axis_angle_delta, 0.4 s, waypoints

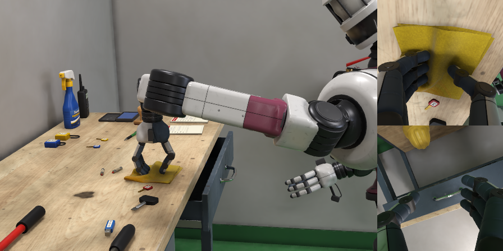R 526 -93 755, 59 72 -38, -66 69 29, 68, tips 0 -44 145, 23 42 147, 0 42 147, -23 42 147. L 590 399 919, 1 1 -100, -61 -79 -1, 30, tips 0 22 145, 23 -25 146, 0 -26 146, -23 -28 146. Camera -675 1112 1451, 80 -53 -27, -56 -83 -4

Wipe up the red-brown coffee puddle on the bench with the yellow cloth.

right position: 0.1 0.0 0.0; gripper: 6.9; thumb: 0.0 0.0 0.0; index: 0.0 0.0 0.0; middle: 0.0 0.0 0.0; ring: 0.0 0.0 0.0
left position: 2.0 -0.2 -0.4; rotation: -0.71 0.70 -0.03 0.6; gripper: 3.1; thumb: 0.0 0.2 0.1; index: 0.0 0.0 0.0; middle: 0.0 0.1 0.0; ring: 0.0 0.1 0.0
